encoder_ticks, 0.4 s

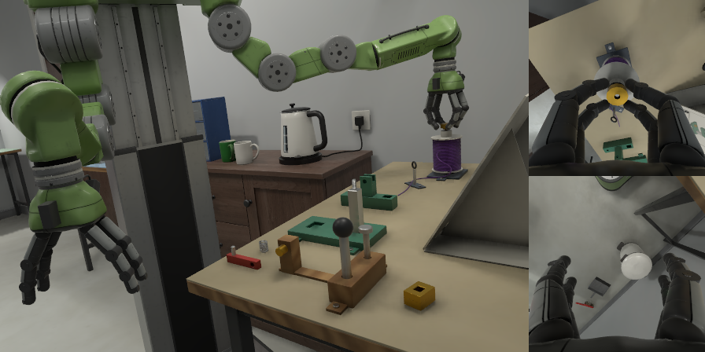R joints 17 -22 77 55 125 142 52, 461 -314 80, 0 0 -100, 57 82 0, 126, tips 18 -74 147, 18 74 147, -18 74 147, -18 -74 147. L joints 60 41 47 12 45 -125 163, 380 703 153, 1 -1 -100, 100 -2 1, 21, tips 18 19 147, 18 -19 147, -18 -19 147, -18 19 146. Torso joints 697. Base. Camera 1053 -365 322, -82 52 -22, 55 82 -12
2246,1803,2923,2670,3468,3662,2639,126,18,-74,147,18,74,147,-18,74,147,-18,-74,147,2727,2512,2586,2190,2554,624,3906,21,18,19,147,18,-19,147,-18,-19,147,-18,19,146,697,0,0,2048

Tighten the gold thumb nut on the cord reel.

2246,1803,2923,2670,3468,3662,2639,126,18,-74,147,18,74,147,-18,74,147,-18,-74,147,2725,2507,2590,2193,2549,624,3906,16,18,14,147,18,-14,147,-18,-14,147,-18,14,146,697,0,0,2048
